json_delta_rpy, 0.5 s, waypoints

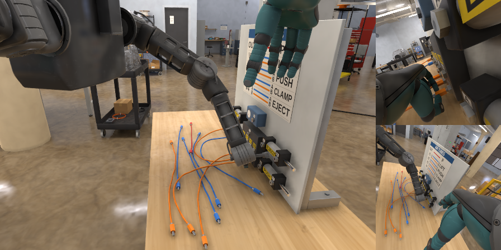R 510 -244 513, -17 7 -98, 39 92 0, 96, tips 15 -12 123, 21 106 124, 4 106 125, -13 107 122. L 518 289 27, 17 40 -90, 30 -89 -34, 2, tips 17 -35 106, 18 -59 108, 7 -45 62, -10 -43 56. Base. Camera 478 -629 575, -22 90 -38, 97 24 0

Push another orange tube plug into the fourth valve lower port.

{"right": {"position": {"x": 1.7, "y": 0.8, "z": 0.7}, "rotation": {"roll": 0.0, "pitch": -0.1, "yaw": 0.0}, "thumb": {"thumb_x": -0.1, "thumb_y": 0.1, "thumb_z": 0.0}}, "left": {"position": {"x": 19.5, "y": 8.7, "z": 6.1}, "rotation": {"roll": 0.5, "pitch": -1.0, "yaw": 0.3}, "grip": 0.00, "thumb": {"thumb_x": 4.5, "thumb_y": -20.7, "thumb_z": -14.1}, "index": {"index_x": 3.8, "index_y": 19.2, "index_z": -13.3}, "middle": {"middle_x": 0.0, "middle_y": 0.0, "middle_z": 0.1}, "ring": {"ring_x": 0.0, "ring_y": 0.0, "ring_z": 0.1}}, "base": {"forward": -0.1, "left": -0.1, "turn_left": 0.0}}
